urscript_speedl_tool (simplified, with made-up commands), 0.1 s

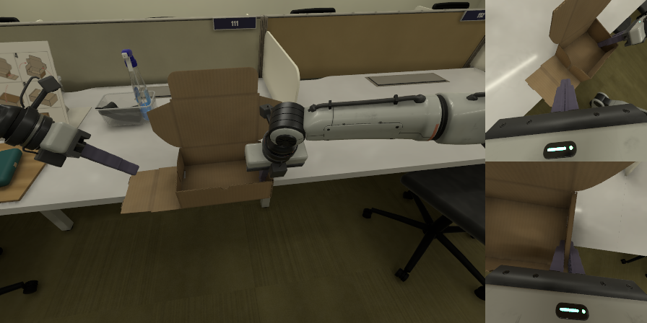R 64 461 401, -5 94 34, 99 0 14, 9. L -258 365 348, 55 80 26, 79 -39 -47, 0. Base. Camera 1229, 0 70 71, 100 0 0

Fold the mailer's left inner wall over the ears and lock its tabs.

right: speedl(in_tool([0.000, 0.000, 0.000, 0.00, 0.00, 0.00]), a=5)
right: rq_move(255)
left: speedl(in_tool([-0.107, -0.160, -0.069, -0.35, 0.48, -1.47]), a=5)
left: rq_move(255)
set_base([0.000, 0.000, 0.00])
